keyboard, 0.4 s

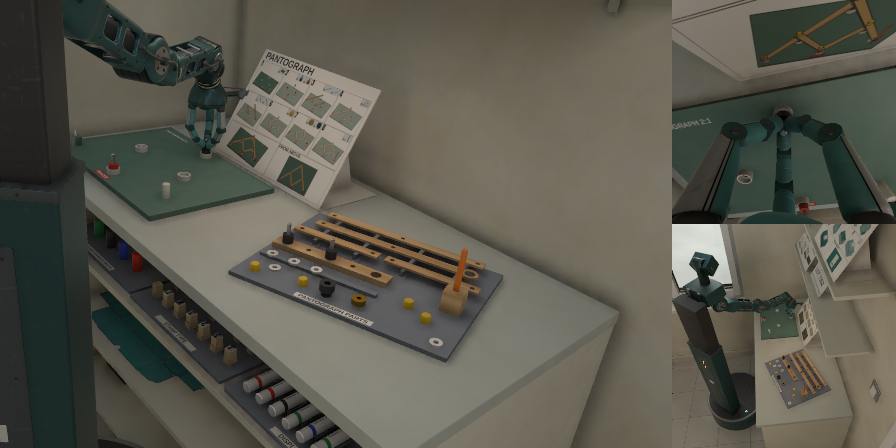R -261 558 1568, 0 100 0, 2 0 -100, 4, tips 0 -10 152, 8 5 152, -9 5 152. Base. Camera 1393, 5 43 90, 99 -12 0

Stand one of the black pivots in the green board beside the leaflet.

> z9 thumb 0 -9 2 index 8 5 2 middle -8 6 3
